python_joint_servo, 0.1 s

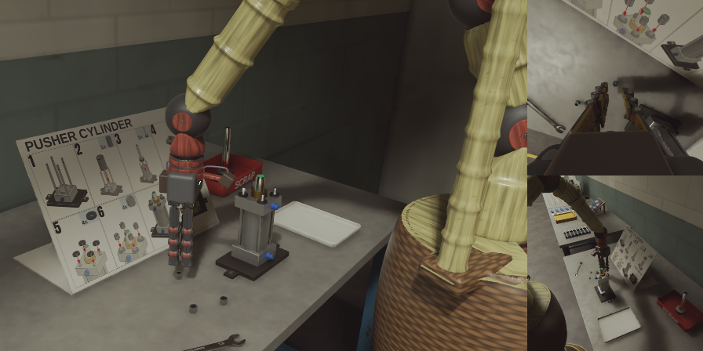R joints -47 25 35 89 0 31 -3, 418 411 63, 0 0 -100, 76 -65 0, 28. Torso joints 265. Base. Camera -470 909 641, 74 -56 -37, -58 -81 9
arm.servo_j([-0.814, 0.438, 0.608, 1.548, 0.000, 0.545, -0.047])
arm.gripper.move(0.028)
torso.move(0.265)
base.move(0.000, 0.000, 0.000)

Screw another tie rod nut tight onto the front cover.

arm.servo_j([-0.813, 0.452, 0.619, 1.543, 0.002, 0.517, -0.044])
base.move(0.000, 0.000, -0.001)
